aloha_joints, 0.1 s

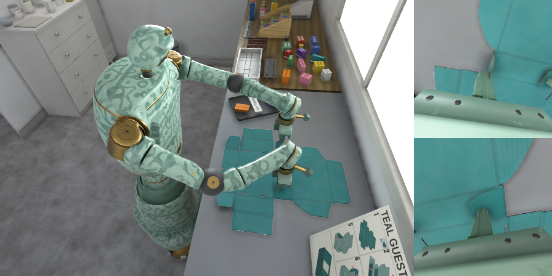R joints 74 10 -58 56 93 -116 73, 620 -111 22, 1 2 -100, 4 -100 -2, 0. L joints 80 10 -62 59 103 -123 86, 613 98 70, 0 0 -100, 3 -100 0, 0. Torso joints 265. Base. Camera 510 -736 927, -20 67 -72, 98 21 -7
[1.399, 0.176, -1.077, 1.036, 1.795, -2.148, 1.506, 0.00, 1.300, 0.169, -1.011, 0.977, 1.615, -2.022, 1.278, 0.00, 0.265, 0.000, 0.000, 0.000]

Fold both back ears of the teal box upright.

[1.410, 0.092, -1.086, 0.952, 1.754, -2.111, 1.492, 0.00, 1.295, 0.166, -1.012, 0.969, 1.607, -2.012, 1.272, 0.00, 0.264, 0.000, 0.000, 0.000]
